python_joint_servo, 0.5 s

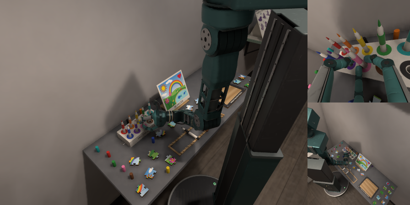R joints 67 -3 61 101 -83 31, 398 -196 75, 86 -11 -50, -50 -42 -76, 24, tips 0 -20 151, 20 12 152, -15 9 151. Torso joints 817. Base. Camera 204 564 873, 12 -76 -64, -99 -11 -7
arm.servo_j([1.170, -0.058, 1.062, 1.771, -1.447, 0.548])
arm.gripper.move(0.024)
arm.move_thumb(0.000, -0.020, 0.151)
arm.move_index(0.020, 0.012, 0.152)
arm.move_middle(-0.015, 0.009, 0.151)
torso.move(0.817)
base.move(0.000, 0.000, 0.000)

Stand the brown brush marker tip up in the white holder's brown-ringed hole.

arm.servo_j([1.203, -0.130, 1.262, 1.740, -1.452, 0.680])
arm.gripper.move(0.034)
arm.move_thumb(0.000, -0.025, 0.152)
arm.move_index(0.023, 0.013, 0.152)
arm.move_middle(-0.022, 0.013, 0.152)
